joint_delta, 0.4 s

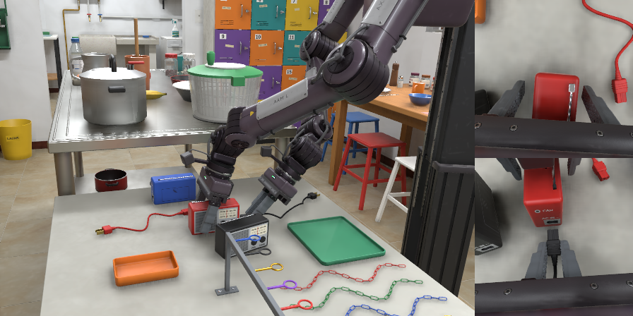R joints 30 6 -111 61 21 -43 -104, 383 85 25, 61 25 -76, 38 -92 1, 18. L joints 26 18 -59 59 -20 -51 -85, 508 145 30, 30 13 -94, 38 -92 0, 80. Torso joints 916. Base. Camera 361 1094 515, 6 -95 -32, -100 -8 3

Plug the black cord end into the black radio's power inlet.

R508513500531502484494482 L494510508529489482507499
